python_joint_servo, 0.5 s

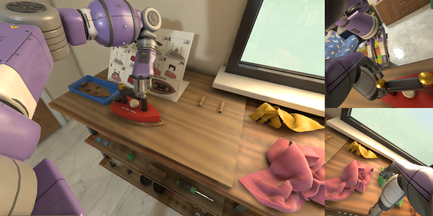R joints 99 60 -45 135 63 -100 61, 462 -202 217, 0 0 -100, 100 0 0, 96, tips 15 -12 123, 21 106 124, 4 106 125, -13 107 122. L joints 137 62 -111 74 126 -109 -130, 446 381 148, 0 0 -100, 80 59 0, 25, tips 16 -26 124, 24 -66 125, 6 -66 124, -11 -43 56. Torso joints 333. Base. Head 41 43. Camera 175 54 459, 55 48 -68, 65 -76 0
right.servo_j([1.726, 1.053, -0.784, 2.348, 1.105, -1.738, 1.057])
right.gripper.move(0.096)
right.move_thumb(0.015, -0.012, 0.123)
right.move_index(0.021, 0.106, 0.124)
right.move_middle(0.004, 0.106, 0.125)
right.move_ring(-0.013, 0.107, 0.122)
left.servo_j([2.391, 1.078, -1.935, 1.288, 2.204, -1.901, -2.269])
left.gripper.move(0.025)
left.move_thumb(0.016, -0.026, 0.124)
left.move_index(0.024, -0.066, 0.125)
left.move_middle(0.006, -0.066, 0.124)
left.move_ring(-0.011, -0.043, 0.056)
torso.move(0.333)
base.move(0.000, 0.000, 0.000)
head.move(0.713, 0.751)

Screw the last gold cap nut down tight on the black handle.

right.servo_j([1.729, 1.056, -0.789, 2.347, 1.106, -1.734, 1.057])
left.servo_j([2.435, 1.437, -1.881, 1.584, 2.228, -1.352, -1.311])
left.gripper.move(0.032)
left.move_thumb(0.015, -0.023, 0.124)
left.move_index(0.024, -0.070, 0.125)
left.move_middle(0.006, -0.070, 0.125)
left.move_ring(-0.010, -0.040, 0.065)
head.move(0.712, 0.751)
